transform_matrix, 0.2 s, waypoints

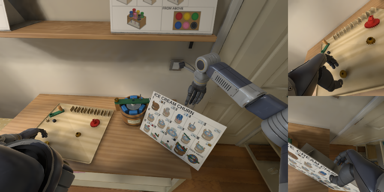R 590 -87 1139, -46 19 -87, 81 -33 -49, 40, tips 15 19 124, 21 74 125, 4 74 125, -12 75 122, -28 77 109. L 243 716 913, 0 0 -100, -95 -31 0, 43, tips 15 -18 124, 24 -76 125, 6 -76 126, -10 -40 66, -21 -39 59. Base. Camera 113 25 1597, 69 20 -69, 28 -96 0
right matrix: 0.376 0.805 -0.458 0.590 0.927 -0.326 0.186 -0.087 0.001 -0.495 -0.869 1.139; gripper: 0.040; thumb: 0.015 0.019 0.124; index: 0.021 0.074 0.125; middle: 0.004 0.074 0.125; ring: -0.012 0.075 0.122; little: -0.028 0.077 0.109
left matrix: 0.309 -0.951 -0.001 0.243 -0.951 -0.309 0.001 0.716 -0.001 0.001 -1.000 0.913; gripper: 0.043; thumb: 0.015 -0.018 0.124; index: 0.024 -0.076 0.125; middle: 0.006 -0.076 0.126; ring: -0.010 -0.040 0.066; little: -0.021 -0.039 0.059
base: 0.000 0.000 0.000

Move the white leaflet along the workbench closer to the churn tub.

right matrix: 0.376 0.805 -0.458 0.581 0.927 -0.327 0.186 -0.085 0.000 -0.494 -0.869 1.126; thumb: 0.015 0.019 0.125; little: -0.027 0.077 0.110
left matrix: 0.309 -0.951 -0.001 0.243 -0.951 -0.309 0.001 0.716 -0.001 0.000 -1.000 0.913; thumb: 0.015 -0.017 0.124; little: -0.021 -0.039 0.060
